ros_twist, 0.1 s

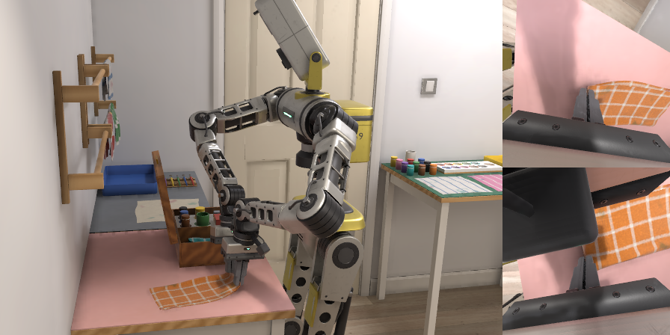R 301 105 36, 6 24 -97, 98 16 10, 2. L 291 182 35, 11 -6 -99, 98 16 10, 2. Base. Camera 572 1535 716, -22 -94 -25, -98 22 2

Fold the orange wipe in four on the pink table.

right_twist: {linear: {x: 0.000, y: 0.000, z: 0.000}, angular: {x: 0.00, y: 0.00, z: 0.00}}
right_gripper: {position: 0.000}
left_twist: {linear: {x: -0.001, y: 0.002, z: 0.003}, angular: {x: 0.00, y: 0.00, z: 0.00}}
left_gripper: {position: 0.000}
cmd_vel: {linear: {x: 0.000, y: 0.000}, angular: {z: 0.00}}
